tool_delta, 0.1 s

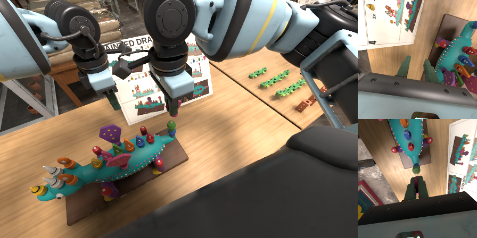R -18 273 240, 1 100 0, -49 0 87, 7. L -199 312 305, 1 100 0, 49 0 -87, 35. Base. Camera 480, 0 80 60, 100 0 0

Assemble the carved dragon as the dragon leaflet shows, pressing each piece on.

R510499507500501498493 L500501503500500500500 B500500500
